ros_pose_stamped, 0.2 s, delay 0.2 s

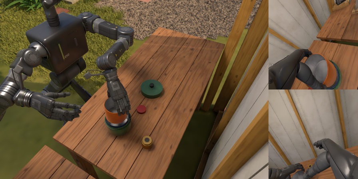R 474 -343 1238, 43 78 -46, 90 -37 22, 96, tips 15 -12 123, 21 106 124, 4 106 125, -13 107 122, -28 104 102. L 523 -161 1046, 0 -2 -100, -86 50 -1, 96, tips 24 18 119, 22 -103 122, 3 -103 123, -13 -121 114, -28 -116 93. Base. Camera 932 -595 1792, -38 56 -73, 84 54 -3
right_pose: {position: {x: 0.4743, y: -0.3432, z: 1.2381}, orientation: {x: -0.676, y: -0.522, z: -0.477, w: 0.209}}
right_gripper: {position: 0.0960}
right_thumb: {thumb_x: 0.0150, thumb_y: -0.0120, thumb_z: 0.1231}
right_index: {index_x: 0.0211, index_y: 0.1057, index_z: 0.1242}
right_middle: {middle_x: 0.0040, middle_y: 0.1063, middle_z: 0.1253}
right_ring: {ring_x: -0.0125, ring_y: 0.1067, ring_z: 0.1216}
right_little: {little_x: -0.0281, little_y: 0.1044, little_z: 0.1022}
left_pose: {position: {x: 0.5232, y: -0.1611, z: 1.0457}, orientation: {x: 0.498, y: -0.867, z: 0.009, w: 0.004}}
left_gripper: {position: 0.0960}
left_thumb: {thumb_x: 0.0244, thumb_y: 0.0184, thumb_z: 0.1195}
left_index: {index_x: 0.0216, index_y: -0.1035, index_z: 0.1218}
left_middle: {middle_x: 0.0033, middle_y: -0.1030, middle_z: 0.1232}
left_ring: {ring_x: -0.0125, ring_y: -0.1208, ring_z: 0.1135}
left_little: {little_x: -0.0280, little_y: -0.1158, little_z: 0.0935}
base: {forward: 0.0000, left: 0.0000, turn_left: 0.000}

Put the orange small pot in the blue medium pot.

right_pose: {position: {x: 0.4743, y: -0.3433, z: 1.2379}, orientation: {x: -0.676, y: -0.521, z: -0.477, w: 0.209}}
left_pose: {position: {x: 0.5212, y: -0.1609, z: 1.0345}, orientation: {x: 0.498, y: -0.867, z: 0.009, w: -0.009}}
left_gripper: {position: 0.0918}
left_thumb: {thumb_x: 0.0240, thumb_y: -0.0004, thumb_z: 0.1242}
left_index: {index_x: 0.0215, index_y: -0.0909, index_z: 0.1240}
left_middle: {middle_x: 0.0039, middle_y: -0.0918, middle_z: 0.1238}
left_ring: {ring_x: -0.0125, ring_y: -0.1206, ring_z: 0.1138}
left_little: {little_x: -0.0286, little_y: -0.1169, little_z: 0.0924}
base: {forward: 0.0001, left: -0.0001, turn_left: 0.000}
